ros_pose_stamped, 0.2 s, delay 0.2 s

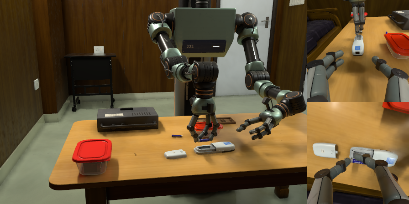R 640 -140 59, 0 0 -100, -35 94 0, 23, tips 0 -26 145, 12 0 143, -12 29 147. L 605 42 60, 21 -89 -41, -98 -17 -12, 68, tips 0 43 146, 12 -42 147, -12 -43 147. Base. Camera 1540 -407 420, -96 10 -24, 10 99 0
right_pose: {position: {x: 0.6396, y: -0.1400, z: 0.0586}, orientation: {x: -0.180, y: 0.984, z: 0.000, w: 0.001}}
right_gripper: {position: 0.0229}
right_thumb: {thumb_x: 0.0000, thumb_y: -0.0259, thumb_z: 0.1450}
right_index: {index_x: 0.0115, index_y: -0.0003, index_z: 0.1431}
right_middle: {middle_x: -0.0115, middle_y: 0.0286, middle_z: 0.1469}
left_pose: {position: {x: 0.6055, y: 0.0424, z: 0.0598}, orientation: {x: 0.621, y: -0.563, z: 0.448, w: 0.310}}
left_gripper: {position: 0.0680}
left_thumb: {thumb_x: 0.0000, thumb_y: 0.0428, thumb_z: 0.1456}
left_index: {index_x: 0.0115, index_y: -0.0421, index_z: 0.1465}
left_middle: {middle_x: -0.0115, middle_y: -0.0426, middle_z: 0.1467}
base: {forward: 0.0000, left: 0.0000, turn_left: 0.000}

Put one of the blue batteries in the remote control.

right_pose: {position: {x: 0.6394, y: -0.1399, z: 0.0587}, orientation: {x: -0.180, y: 0.984, z: 0.000, w: 0.001}}
right_gripper: {position: 0.0082}
right_thumb: {thumb_x: 0.0000, thumb_y: -0.0179, thumb_z: 0.1427}
right_index: {index_x: 0.0115, index_y: 0.0000, index_z: 0.1428}
right_middle: {middle_x: -0.0115, middle_y: 0.0156, middle_z: 0.1437}
left_pose: {position: {x: 0.6147, y: 0.0140, z: 0.0380}, orientation: {x: 0.578, y: -0.587, z: 0.463, w: 0.326}}
left_gripper: {position: 0.0681}
left_thumb: {thumb_x: 0.0000, thumb_y: 0.0428, thumb_z: 0.1458}
left_index: {index_x: 0.0115, index_y: -0.0426, index_z: 0.1466}
left_middle: {middle_x: -0.0115, middle_y: -0.0422, middle_z: 0.1467}
base: {forward: 0.0000, left: 0.0001, turn_left: 0.000}
